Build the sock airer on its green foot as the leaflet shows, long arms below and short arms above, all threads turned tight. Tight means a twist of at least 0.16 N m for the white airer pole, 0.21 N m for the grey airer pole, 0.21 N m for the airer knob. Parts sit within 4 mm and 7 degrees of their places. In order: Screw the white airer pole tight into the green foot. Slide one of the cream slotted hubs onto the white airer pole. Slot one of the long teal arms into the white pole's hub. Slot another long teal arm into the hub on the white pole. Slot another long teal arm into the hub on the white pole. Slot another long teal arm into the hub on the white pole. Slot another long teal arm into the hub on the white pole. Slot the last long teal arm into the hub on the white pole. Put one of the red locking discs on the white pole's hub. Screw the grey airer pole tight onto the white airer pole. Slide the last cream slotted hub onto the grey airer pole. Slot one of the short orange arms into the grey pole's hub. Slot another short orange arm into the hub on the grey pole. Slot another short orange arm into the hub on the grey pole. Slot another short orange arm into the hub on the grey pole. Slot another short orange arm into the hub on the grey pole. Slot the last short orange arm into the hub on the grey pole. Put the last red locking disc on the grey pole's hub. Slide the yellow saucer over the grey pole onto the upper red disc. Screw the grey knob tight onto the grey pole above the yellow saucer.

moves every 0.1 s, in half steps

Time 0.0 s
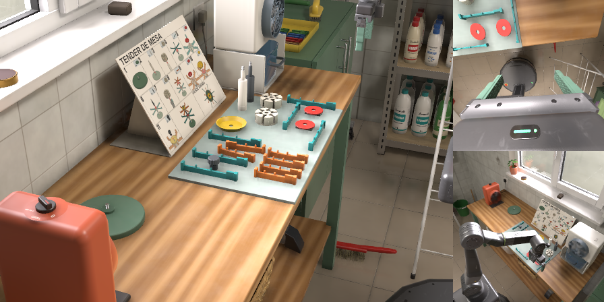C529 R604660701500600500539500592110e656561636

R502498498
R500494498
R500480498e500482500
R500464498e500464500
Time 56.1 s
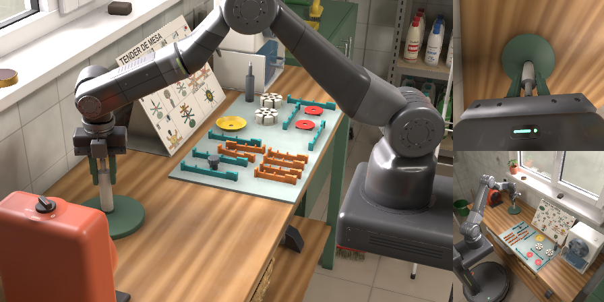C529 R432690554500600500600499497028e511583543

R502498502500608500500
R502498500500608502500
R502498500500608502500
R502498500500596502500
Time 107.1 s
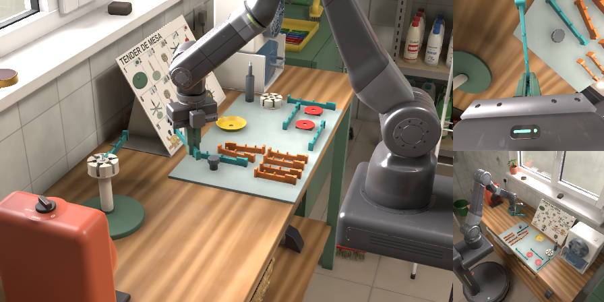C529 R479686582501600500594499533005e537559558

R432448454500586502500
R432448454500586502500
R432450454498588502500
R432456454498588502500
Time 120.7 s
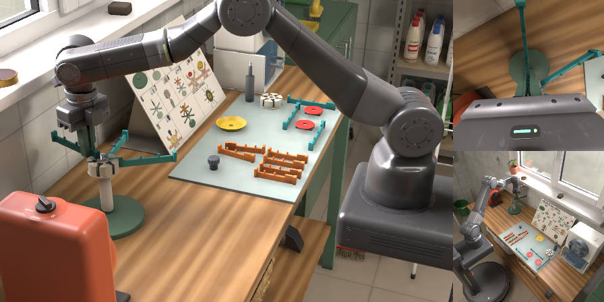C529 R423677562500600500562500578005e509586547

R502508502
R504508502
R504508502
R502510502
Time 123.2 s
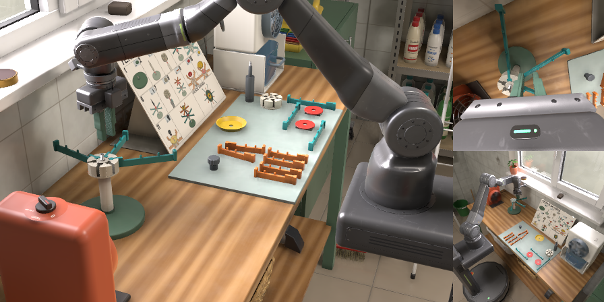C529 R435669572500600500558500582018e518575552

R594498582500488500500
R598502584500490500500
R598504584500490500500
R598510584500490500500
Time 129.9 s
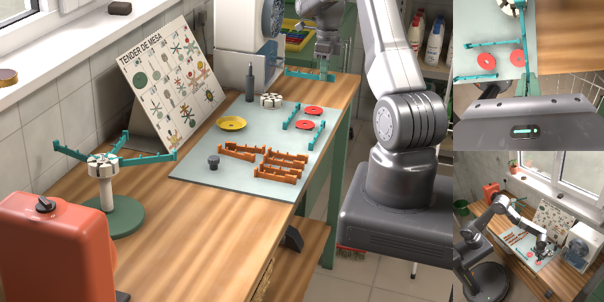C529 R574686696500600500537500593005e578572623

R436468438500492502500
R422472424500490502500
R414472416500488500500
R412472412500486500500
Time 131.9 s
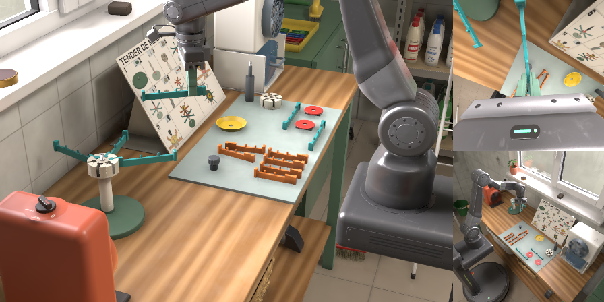C529 R477659604501600501478499598005e548553565

R412498412498488502500
R412498414498490502500
R410498414500490500500
R410498412500490500500
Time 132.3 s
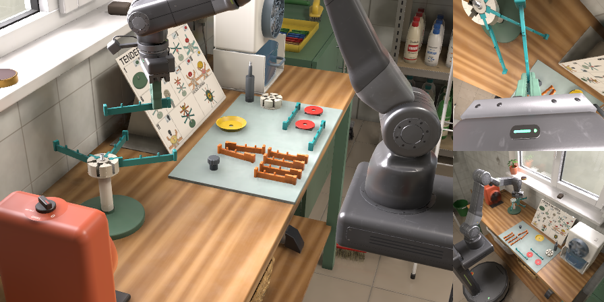C529 R457658584501600501470500595005e538558558

R412500414498492502500
R412502414498494502500
R412506414500494502500
R414512416500494502500
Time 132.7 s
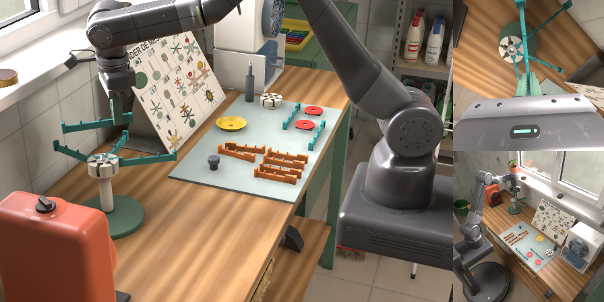C529 R438660565500600501465500594005e525568550

R420520420
R432526432498498502500
R446528446
R464530466500498500500
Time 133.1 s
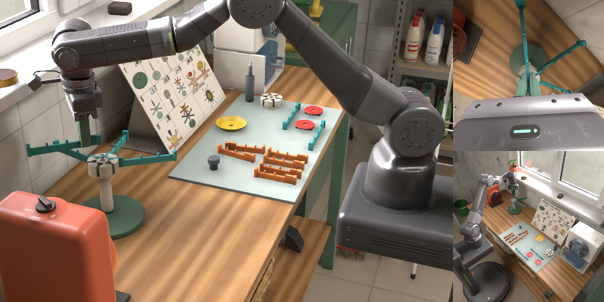C529 R423666551500600500464500593005e513580543

R478532480
R492526492
R500518498
R504508502
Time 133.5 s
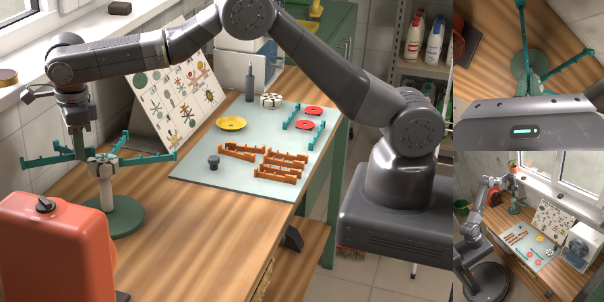C529 R421671549500600500463500593005e510585541

R504502502
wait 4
R504498504
hold
R504496504
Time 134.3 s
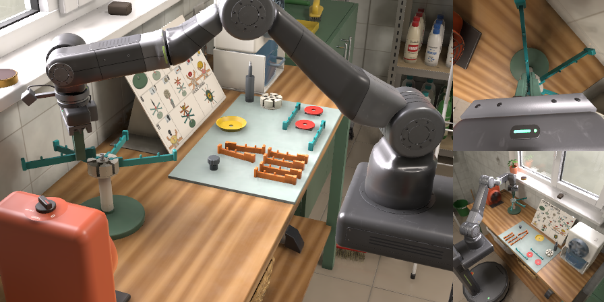C529 R421672550500600500463500593005e510585541

hold
hold
hold
R502502502500502502500
R502508504500504502500
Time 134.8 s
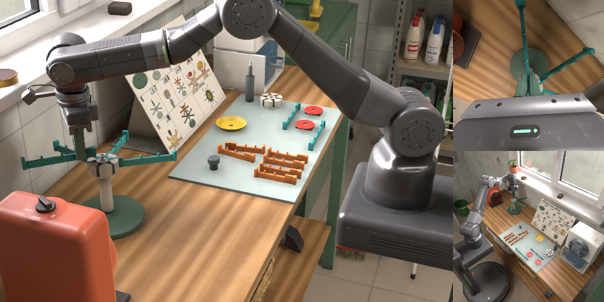C529 R421672550500600500464500593005e510585541

R502508504
R502508502
R502508500
R502510500
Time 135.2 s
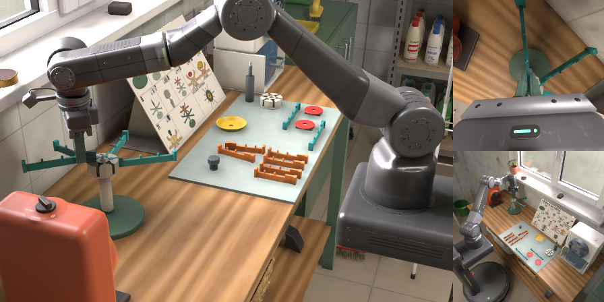C529 R421674550500600500465500594005e509586541

R504510502
R504508502
R502508502
R502510502
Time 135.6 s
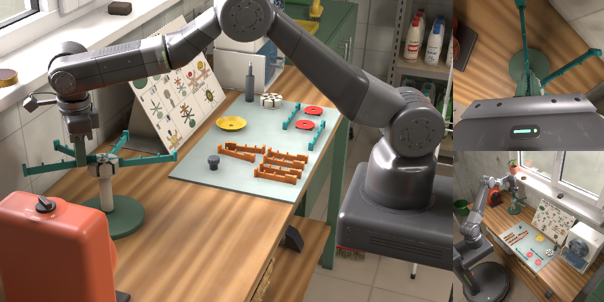C529 R421676550500600500465500594005e509586541

R502510502
R504508502
R504510502
R502510500
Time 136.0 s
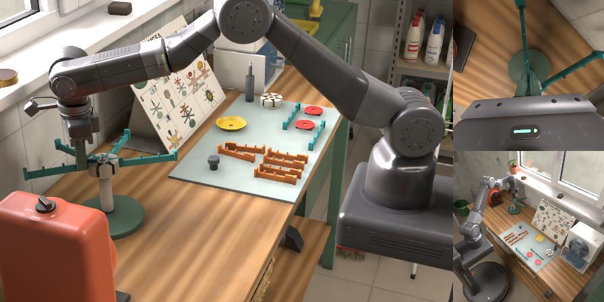C529 R421679550500600500465500594005e508587541

R502510500
R502508500
R502504502
hold
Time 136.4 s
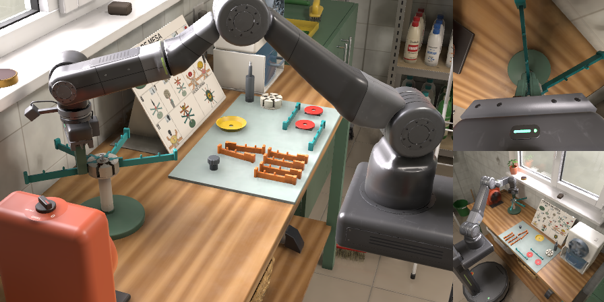C529 R421681550500600500465500594005e508588541

hold
R502500502498500500513
hold
hold
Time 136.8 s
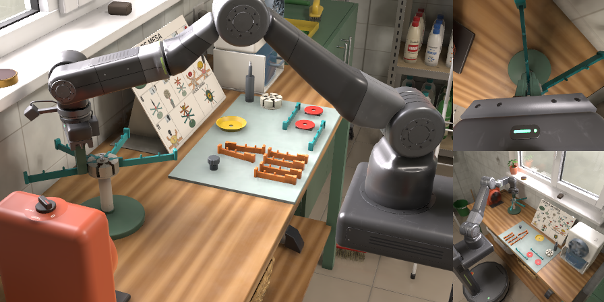C529 R421681550500600500465500594013e507588541

hold
hold
hold
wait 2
R504484500
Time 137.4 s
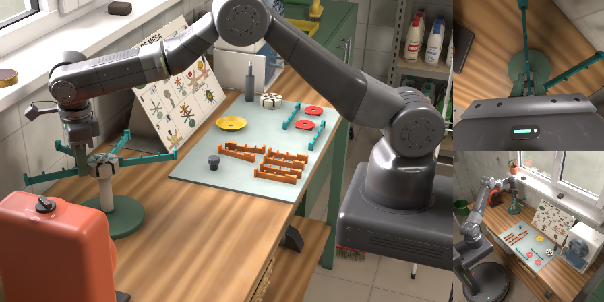C529 R421681550500600500465500594018e507588541

R504466502
R504446504
R508438508500498500500
R520444520500494500500
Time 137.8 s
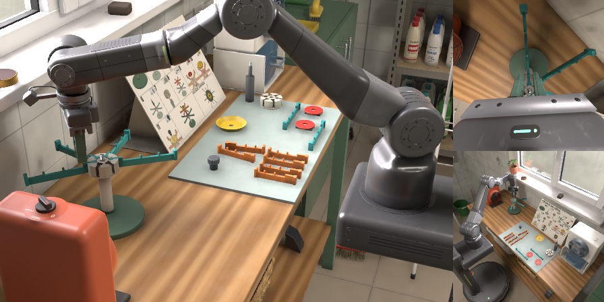C529 R422671551500600500464500593018e510584542

R536460534500492500500
R554478554500488500500
R568492570500482500500
R580498582500478500500
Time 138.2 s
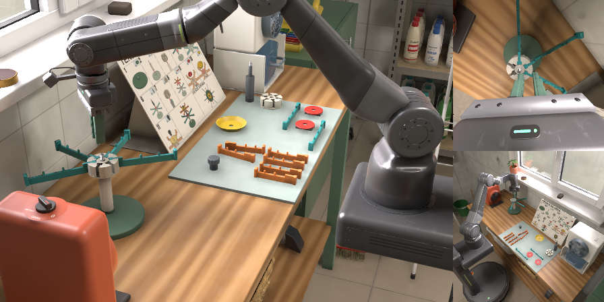C529 R432666562500600500456500590018e518574547

R586502588500478500500
R590508592502480500500
R590516594502480500500
R588520594500480500500
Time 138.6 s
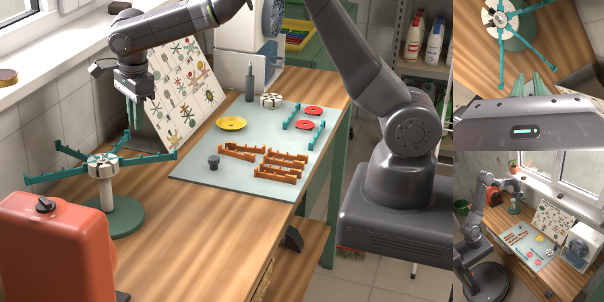C529 R451668582499600500442500581018e529565557

R588522592500482498500
R590524592502482498500
R590526592502484500500
R588524592500486500500
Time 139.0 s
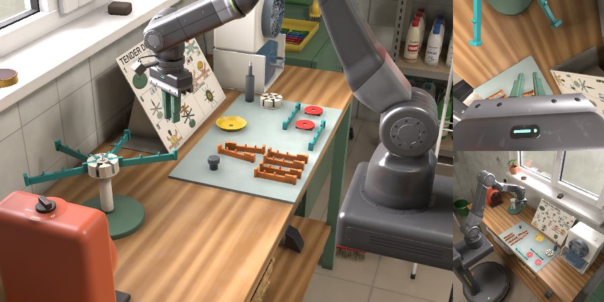C529 R470674602499600500431500573018e536560566

R588524592500486500500
R590526592502486500500
R590526592502486500500
R588524590502488498500
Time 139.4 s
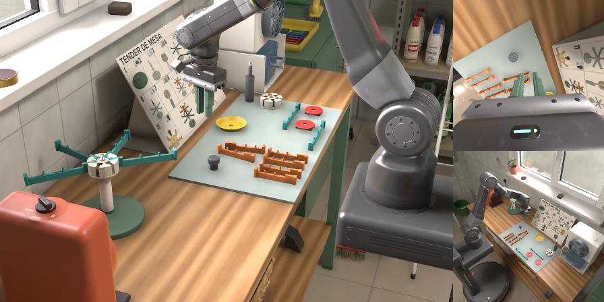C529 R489680623499600499424500565018e542559577

R588524590502488498500
R588526590502488500500
R588526592500490500500
R588526592500490500500
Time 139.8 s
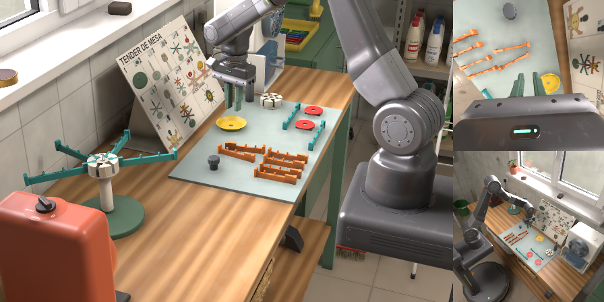C529 R508685643499600499418500558018e547561590

R588524590502490498500
R588524590502488498500
R588526590502488500500
R588526590502488500500
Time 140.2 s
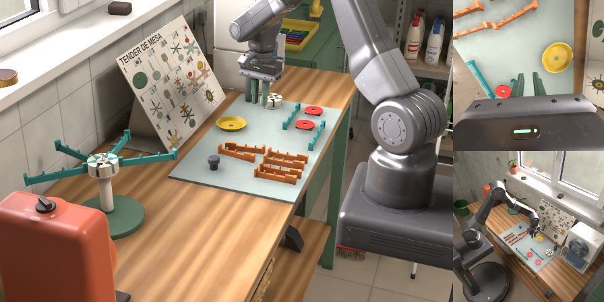C529 R527691663499600499414500551018e554566604

R588524590502488500500
R586524588502488500500
R582524584502486498500
R570526570500488498500
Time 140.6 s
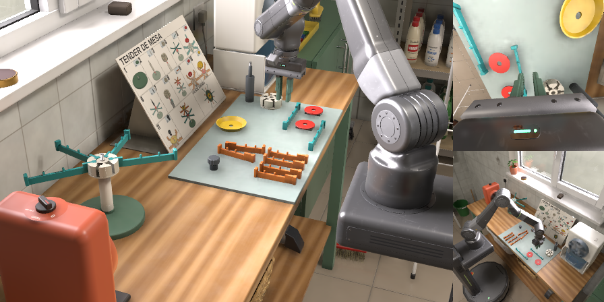C529 R546697683500600500409500542018e561573618

R556528556500490500500
R538522538502494500500
R522514522502496500500
R510506508
